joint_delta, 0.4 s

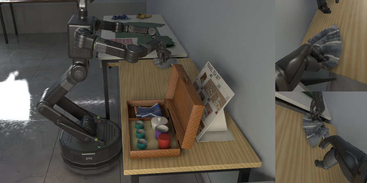R joints 80 17 -78 70 79 -55 -7, 592 23 77, 0 0 -100, 54 84 0, 48, tips 15 15 124, 24 78 126, 7 78 126, -10 40 66, -21 39 59. L joints 69 46 -68 66 96 -55 -41, 606 280 26, 0 0 -100, -63 77 -1, 0, tips 14 -39 125, 24 -48 125, 6 -49 125, -10 -43 56, -22 -42 51. Torso joints 249. Base. Camera 263 -2018 870, 6 89 -45, 100 -7 -1

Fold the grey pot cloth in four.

R497398507374512508430492t500506500i500496500m500496500r499500500l500500500 L500500500501500500501500t507458476i492520490m499518488r500500500l501501501 B500500500
